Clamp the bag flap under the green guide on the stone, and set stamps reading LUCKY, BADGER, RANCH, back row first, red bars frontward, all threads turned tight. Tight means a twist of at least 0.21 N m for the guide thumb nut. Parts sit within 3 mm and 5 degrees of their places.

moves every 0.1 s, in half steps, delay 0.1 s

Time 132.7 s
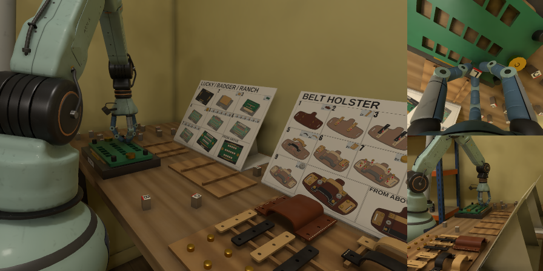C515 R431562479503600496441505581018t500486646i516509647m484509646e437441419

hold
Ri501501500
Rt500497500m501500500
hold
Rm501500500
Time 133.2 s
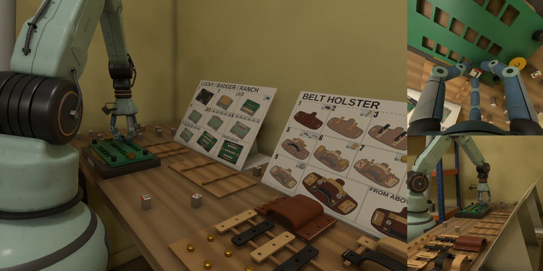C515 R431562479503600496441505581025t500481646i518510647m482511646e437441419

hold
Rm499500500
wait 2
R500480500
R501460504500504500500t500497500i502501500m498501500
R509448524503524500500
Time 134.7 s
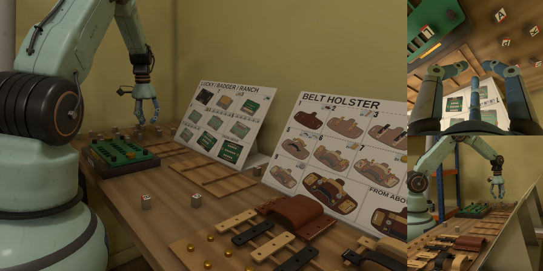C515 R445550506502600504548495588031t500476646i520511647m480512646e442448427

R545500582514600507500
R543500581512598508500
R545502580510600510500
R545502580510600512500
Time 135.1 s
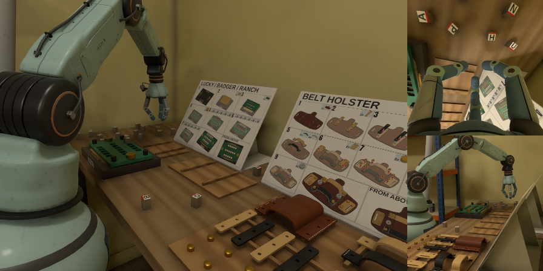C515 R455550524502599510595495530031t500476646i520511647m480512646e445460437

R542506579511596514500
R539524572510584512500
R530540561508568509500
R517546540504538505500
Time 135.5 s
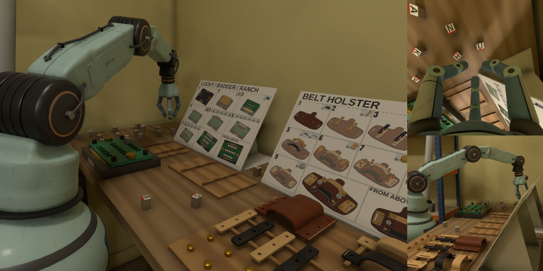C515 R465552541501599515592505460031t500476646i520511647m480512646e449480447

R505540519503512500500
R501522507503502500500
hold
hold
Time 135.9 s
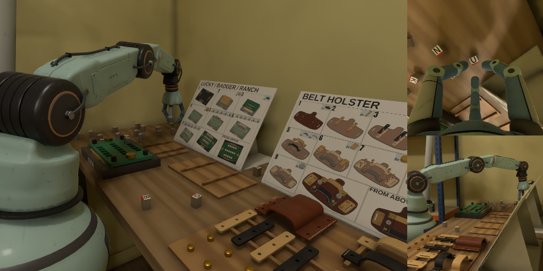C515 R467560547502599516583508445031t500476646i520511647m480512646e449493452

R500500500
hold
hold
R497518505502508499500
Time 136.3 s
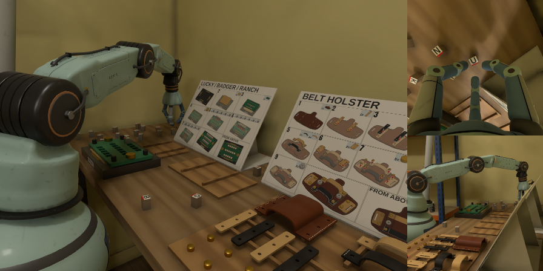C515 R467560547501599517583508445031t500476646i520511647m480512646e449493452

R493538511502516499500t500504500i496498500m504498500
R495546512500512500500
R499542508t500504500i496498500
R501526504500502500500t500504500i495497500m504498500
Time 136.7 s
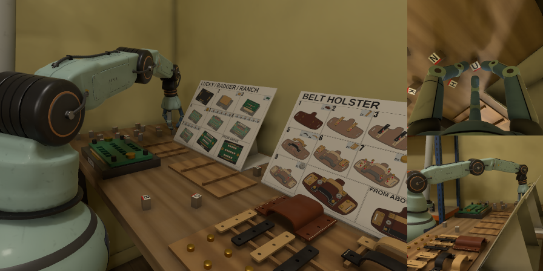C515 R466567549503599517579508439025t500479646i518510647m482510646e448499453

Rt500504500m504498500
Rt500499500i498499500m499500500
Rt500502499i496498498m503498498
Rt500506497i491495495m508495496
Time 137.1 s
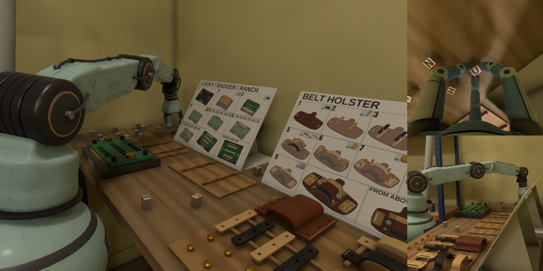C515 R466570549503599517578508438021t500481647i516509647m484510647e448502454

Rt500508497i491495495m509494496
R500496500t500506498i494496497m507496497
R500478497
R500454490500498500500
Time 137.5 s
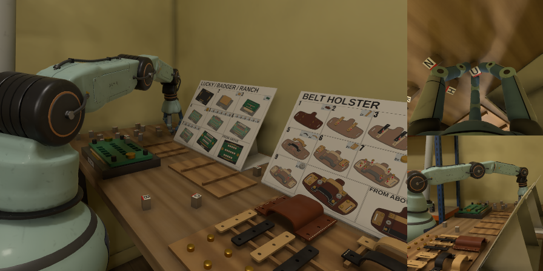C515 R466570549503599517578508438018t500482646i514508646m485509646e448502454

R494422477500482497500m506495497
R488404463499460493500
R482426453494432487500t500507497i493496496m507494496
R477460447490406482500t500508496i492495495m509493495
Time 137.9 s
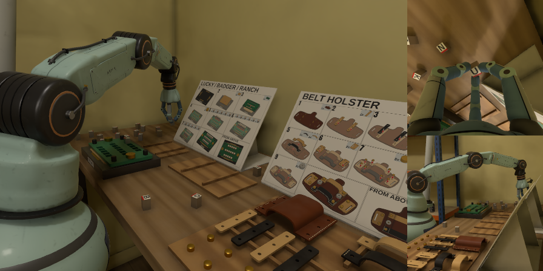C515 R465555545503598518587506451018t500482646i514508646m485509646e448483449

R474484446490396482500i491495495
R475496445490394482500
R477500447490394482500
R475500448489394483500i493496497
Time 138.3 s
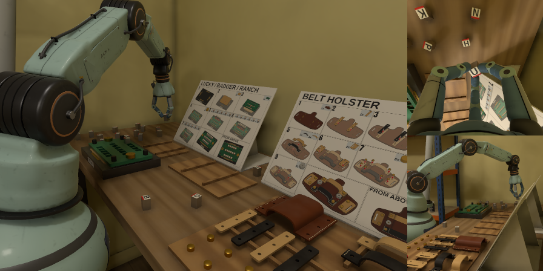C515 R459549532505599515596491525017t500482646i513507645m485509646e446465440

R475500448489394483500
R475498448487392485500
R477498447487394485500
R475500448486392486500
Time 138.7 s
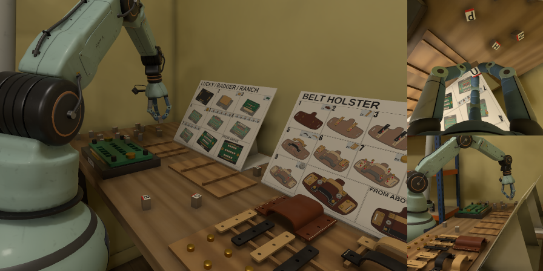C515 R454549521508599513546485587018t500482646i513508646m485509646e444455433

R474500446484392484500
R475500445484392484500
R475500448484392487500
R475500448483392488500
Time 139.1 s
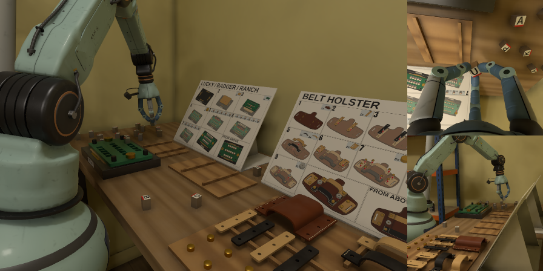C515 R449550509510599510466494594018t500482646i513508646m485509646e441447426

R475500448483394488500
R475500448481394490500m509492494
R477500447481394490500
R477498447481392490500
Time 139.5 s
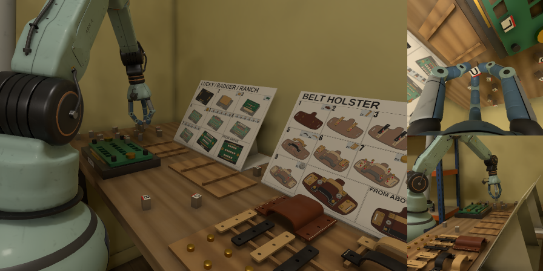C515 R443550497512599507408509539018t500482646i513508646m485509646e439441420

R474498446481394492500
R474500446478392492500
R475502448478394492500
R478506448479396494500
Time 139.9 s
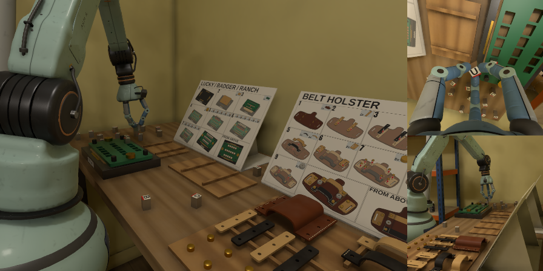C515 R438550485515599504411515458017t500482646i513508646m485509646e437436413

R483516457483412496500
R490528469486434496500
R499538483490462498500
R503540495
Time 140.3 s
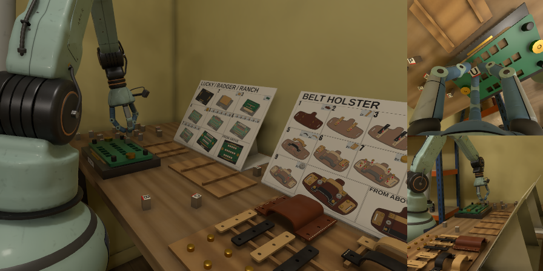C515 R434553475517598503457510410017t500482646i513508646m485509646e436434410

R503524500
hold
hold
hold
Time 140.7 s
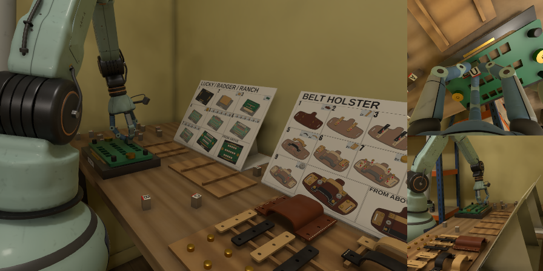C515 R435559474518598502462508408017t500482646i513508646m485509646e435436413

hold
R503502500504500505500
R503504500504498507500
R504502499502498506500
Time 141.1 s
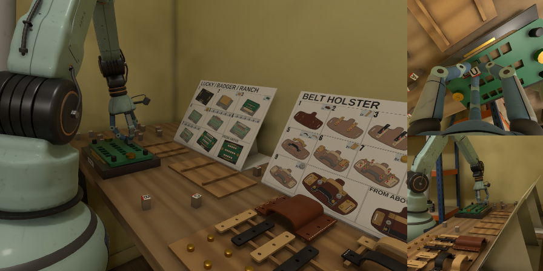C515 R435559474515599503462509408017t500482646i513508646m485508646e436436413

Rt499509496i494496497m509492495
R499506498
R497512500
R498514501
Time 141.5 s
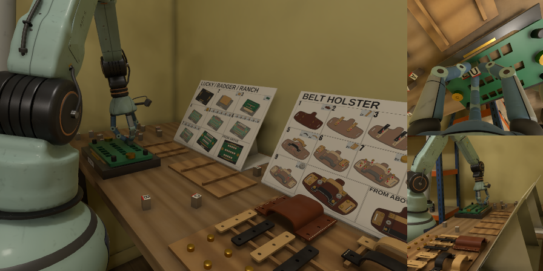C515 R435560474514599504462509408017t500482646i513507646m485509646e437436412

R500514500
R500510500
hold
hold
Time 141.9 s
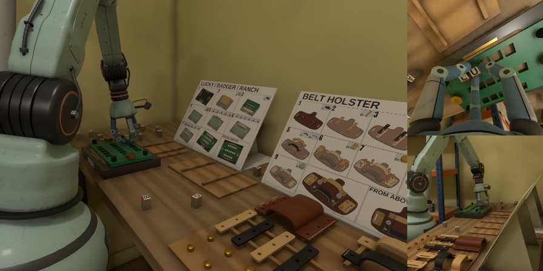C515 R435562474514599504462509408017t500482646i513507646m485509646e437437414

hold
Rt499508496i496497498
Rt499509496i495497498
Rt499509496
Rt499507497i496498499m508492496
